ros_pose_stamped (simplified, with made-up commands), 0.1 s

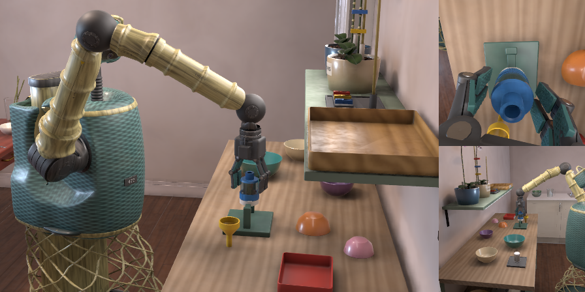R 699 1 134, 0 0 -100, 99 17 0, 73. Camera 1638 -1405 758, -57 77 -29, 80 60 0
pose: {position: {x: 0.6992, y: 0.0007, z: 0.1336}, orientation: {x: -0.643, y: -0.766, z: 0.000, w: 0.001}}
gripper: {position: 0.0729}

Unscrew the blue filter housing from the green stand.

pose: {position: {x: 0.6996, y: 0.0000, z: 0.1297}, orientation: {x: -0.643, y: -0.766, z: 0.000, w: 0.000}}
